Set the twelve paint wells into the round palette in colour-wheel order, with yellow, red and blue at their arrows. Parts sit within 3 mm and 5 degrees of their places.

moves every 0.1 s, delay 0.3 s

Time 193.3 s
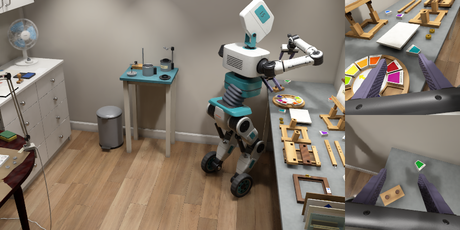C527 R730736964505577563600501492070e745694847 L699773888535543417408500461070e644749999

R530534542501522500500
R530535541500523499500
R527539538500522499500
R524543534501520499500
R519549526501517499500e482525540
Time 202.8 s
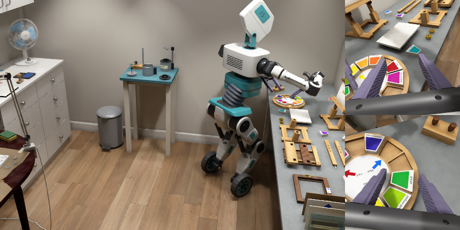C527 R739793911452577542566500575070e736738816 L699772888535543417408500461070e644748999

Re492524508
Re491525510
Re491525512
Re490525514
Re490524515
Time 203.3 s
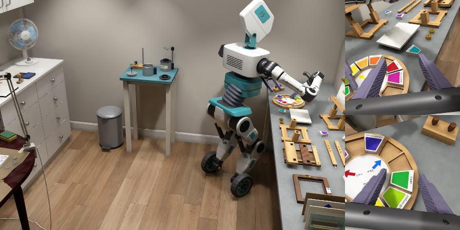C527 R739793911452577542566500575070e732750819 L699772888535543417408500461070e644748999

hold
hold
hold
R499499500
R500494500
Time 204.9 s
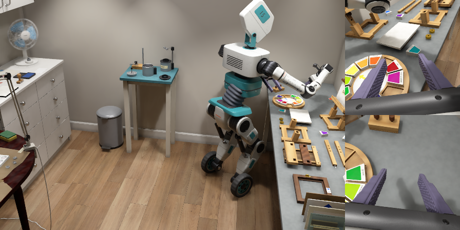C527 R770782926471580553588501548070e739752840 L699772888535543417408500461070e644748999

R559507466497522498500
R553510462497520499500
R540513467498516499500
R525515477498511499500e499502498
R513511488499506499500
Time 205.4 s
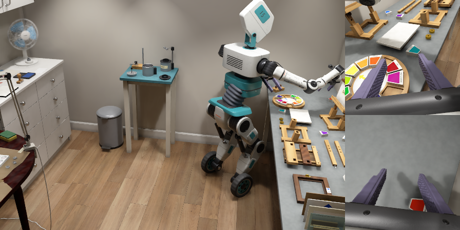C527 R804783917496583556600501505070e743744842 L699772888535543417408500461070e644748999

hold
hold
hold
R500508500
R499516500
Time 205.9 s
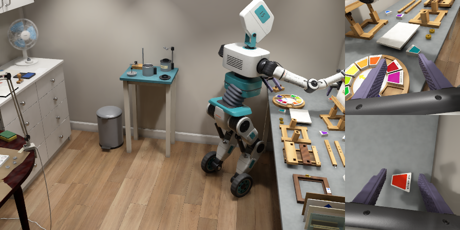C527 R816789906506584554599500488070e743743842 L699772888535543417408500461070e644748999

R499520500
R500517500500500500460
R500512500500500500460
R500506500500500500460
hold
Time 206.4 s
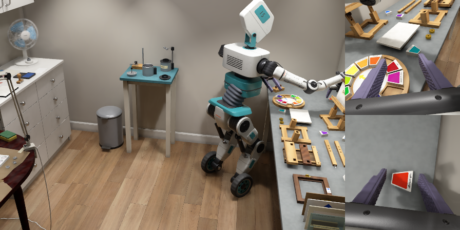C527 R816794906507584554599500488070e742745842 L699772888535543417408500461070e644748999

R500500500500500500460
R500500500500500500490
R500500500500500500490
R500500500500500500490
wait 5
R500490502 L500489500
R499479506500503500500 L500475501
R496470517500509500500 L501458504502497500500
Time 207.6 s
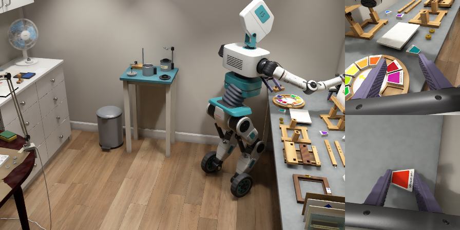C527 R816797906506584554599500488047e742746842 L699772888535543417408500461070e644748999

R491468529500516500500 L502447509504494501500e514467504
R487472537500522500500 L504445519507488504500e516453505
R483478540500526500500 L506450529511482507500e516443503
R478481538501528500500e497511513 L507455537513478509500e512436501
R473481533501528500500 L507457542513476511500
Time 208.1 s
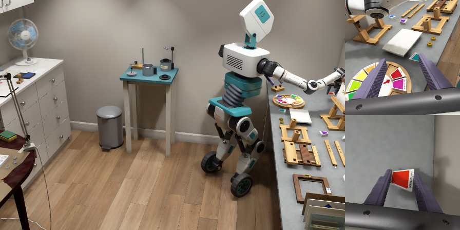C527 R814786913514584552597500475047e742746840 L700756890539545420410500457070e648739999

R466478523501526500500 L506455542511479510500
R461474514501523501500 L505452538509483509500
R458473504500518501500 L504449535506487507500
R457472496500513501500e503494504 L503447531504490506500
R456473490500508501500e507483492 L504446530503493504500
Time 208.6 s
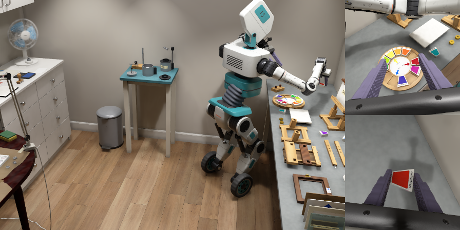C527 R801775932538584539573499431047e740750846 L703730910554568450432500426070e652706999

R458475485500505501500e510474485 L503448526502496503500
R466481485e508475485 L502457521501498501500
R476488488499501502500e505482489 L502469515
R487494493e503488494 L502484508500499500500
hold
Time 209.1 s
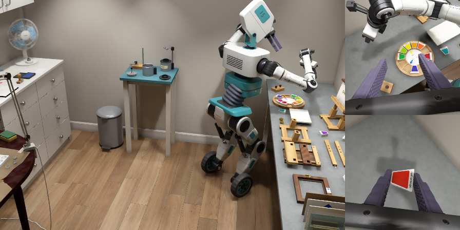C527 R778760929547583531555499417047e743744846 L705701927554576465446500416070e646687999

hold
hold
hold
B499500506
B498500516
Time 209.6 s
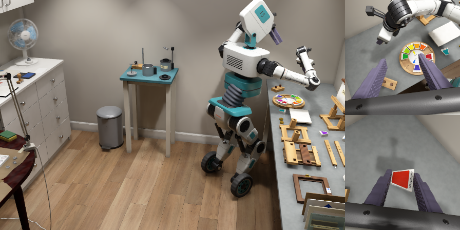C527 R771756926546584529554500416047e744739842 L705693931554577466447500415070e645684999

B496500528
R499500501 B495500539
B494500549
L500500501 B492499557
R500499501 B491499564
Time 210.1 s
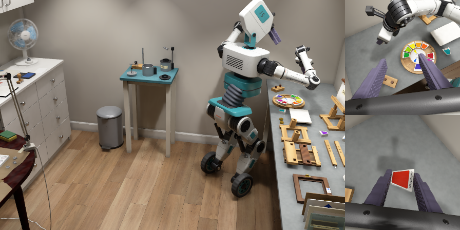C527 R769756932544584531558500419047e746739847 L703693934556577468451500413070e639684999

R499499501 L499499500 B491499570
B490500574
B490500577
B490499578
B490499576
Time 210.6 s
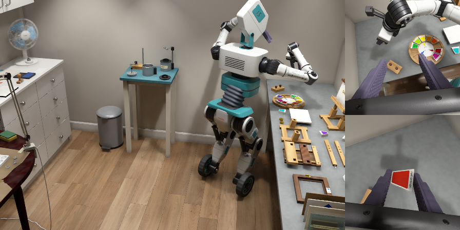C527 R754756960536584540575500434047e750739873 L689693947562577482471500404070e609684999

B490499573
B491500568
B492500562
B493500554
R501500499 B494499545
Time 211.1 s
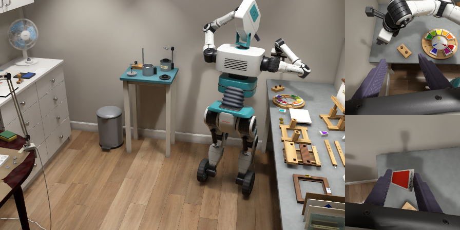C527 R725756990523584549591499458047e747739906 L667693959564576500500500400070e573684995

B495499535
B496500525
R501500500 B498500513
L501500500 B496500502
B487500493
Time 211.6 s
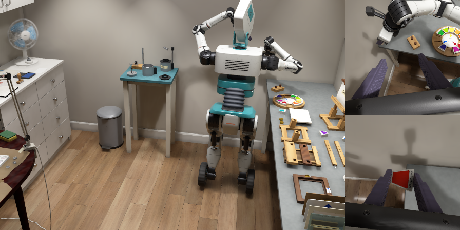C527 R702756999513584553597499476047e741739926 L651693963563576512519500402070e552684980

B472501485
L499499497 B458501479
R500498497 B448501475
R501499498 L500500498 B443501472
B442502471
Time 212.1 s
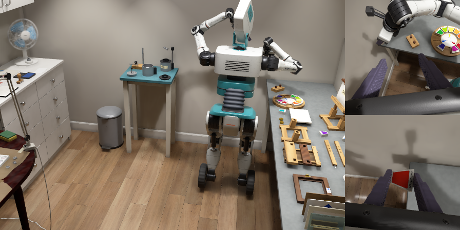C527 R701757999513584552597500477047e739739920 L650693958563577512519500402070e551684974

B445502473
B452501477
B463500482
R500501502 B476500488
B491500494
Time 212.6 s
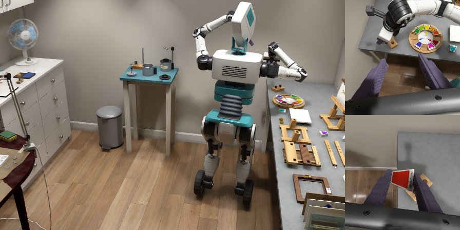C527 R705756961518584551594500467047e735739878 L649693924564577506509500400070e553684952

B499500494
B501500486
R500500499 B499500474
R500499498 B497500463
R501500499 B496500454
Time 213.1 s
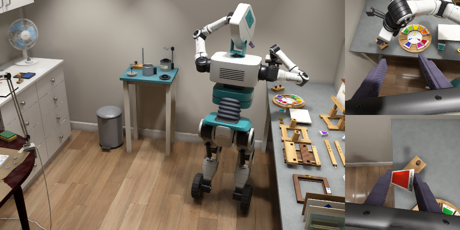C527 R705756946521584550593500463047e732739862 L649693912564577503505500400070e553684943

R501500499500501500500 L501500500 B496500446
B495501438
B494501432
B494500427
L500500499 B495500424
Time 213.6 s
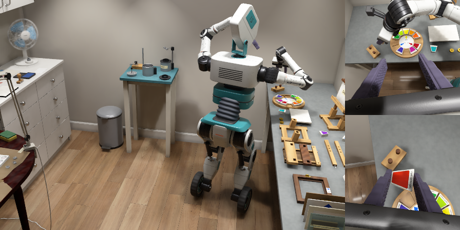C527 R720756928528584546586500449047e733739842 L659693904564577494490500400070e569684949

R501500499 B495500422
B494501422
B494501423
B495500425
B495500429
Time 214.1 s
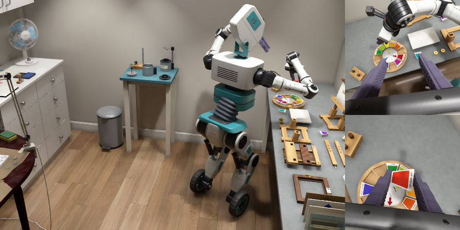C527 R739756891540584537568500427047e728739803 L673693884560577476463500407070e599684952

B495500435
B496500443
R500500501 B497500451
B497501459
R500500501 L500500501 B498500468
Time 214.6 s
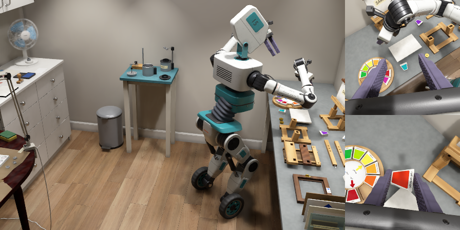C527 R746756849548584525546500411047e711739768 L682693861551577461439500421070e629684947

R499499501 B499500479
R500500501 L500500501 B499500491
R500500502
hold
hold
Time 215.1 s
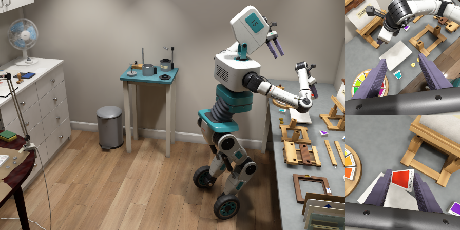C527 R746756828552584517532500405047e700739753 L683693848545577454428500430070e644684941

hold
hold
R496505509e502497504
R491512519499501500500e506492511
R486519532498503499500e510488519
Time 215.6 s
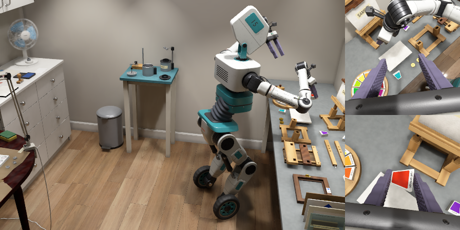C527 R746756828551584517532499405047e700739753 L683693848545577454428500431070e644684941

R482524541497505499500e513485533
R480525545497508499500e514482545
R479524545497512500500e512477554
R478523545497516500500e507473564
R478521545497518500500e500469571
